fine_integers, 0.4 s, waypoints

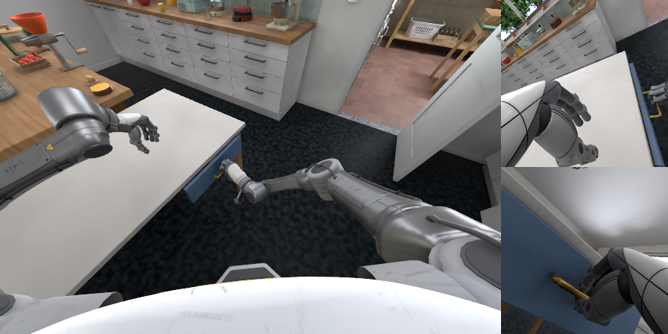R 655 92 705, 63 49 -60, 47 37 80, 0, tips 17 42 133, 24 52 132, 6 58 133, -11 64 131. L 568 305 1001, 0 -1 -100, -98 18 0, 39, tips 14 -23 135, 25 -78 136, 7 -79 135, -11 -79 132. Base. Camera 131 -4 1415, 60 -5 -80, -9 -100 0
65534,9222,70498,11002,22511,11260,0,1721,4181,13296,2370,5246,13169,572,5783,13253,-1118,6354,13094,56848,30477,100133,20121,-24094,76,3935,1397,-2286,13459,2465,-7822,13551,665,-7859,13543,-1143,-7885,13158,0,0,0

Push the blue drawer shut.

66175,9741,70802,11047,22488,11255,0,1921,6379,12395,2287,4826,12978,566,5639,13176,-1119,6105,13005,56813,30467,100162,20127,-24101,72,3962,1376,-2267,13458,2462,-7828,13549,662,-7865,13540,-1140,-7890,13154,-8,0,-6
